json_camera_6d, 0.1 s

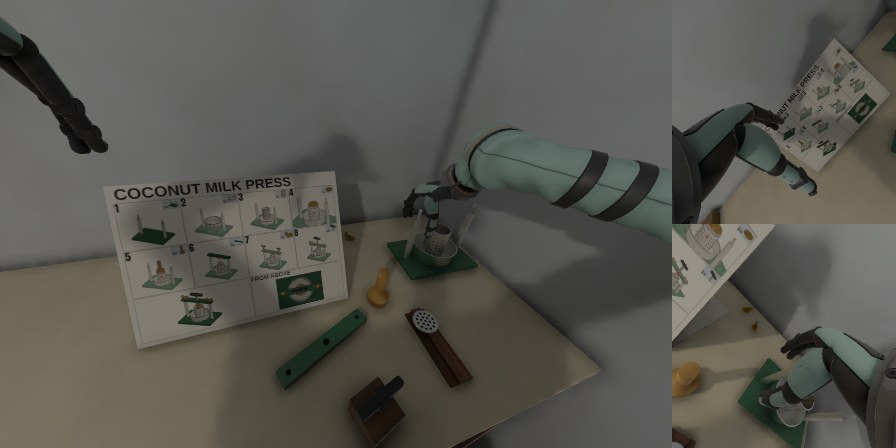R 177 -3 486, -6 82 57, -29 -56 77, 63, tips 13 2 104, 18 77 106, 4 77 105. L -205 -44 155, -6 82 57, 20 57 -80, 81, tips 13 10 103, 18 -89 104, 3 -90 105. Base. Camera 454, 6 -82 -57
{"right": {"position": [0.177, -0.003, 0.486], "rotation": [-0.954, 0.122, -0.273, -0.293, -0.563, 0.773], "gripper": 0.063, "thumb": [0.013, 0.002, 0.104], "index": [0.018, 0.077, 0.106], "middle": [0.004, 0.077, 0.105]}, "left": {"position": [-0.205, -0.044, 0.155], "rotation": [0.978, -0.066, 0.198, 0.201, 0.565, -0.800], "gripper": 0.081, "thumb": [0.013, 0.010, 0.103], "index": [0.018, -0.089, 0.104], "middle": [0.003, -0.090, 0.105]}, "base": [0.000, 0.000, 0.000]}

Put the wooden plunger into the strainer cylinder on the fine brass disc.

{"right": {"position": [0.141, 0.030, 0.473], "rotation": [-0.951, 0.124, -0.282, -0.302, -0.554, 0.775], "gripper": 0.063, "thumb": [0.013, 0.002, 0.104], "index": [0.018, 0.077, 0.105], "middle": [0.004, 0.077, 0.105]}, "left": {"position": [-0.204, -0.044, 0.155], "rotation": [0.978, -0.066, 0.198, 0.200, 0.566, -0.800], "gripper": 0.081, "thumb": [0.013, 0.010, 0.103], "index": [0.018, -0.089, 0.104], "middle": [0.003, -0.090, 0.105]}, "base": [0.000, 0.000, 0.000]}
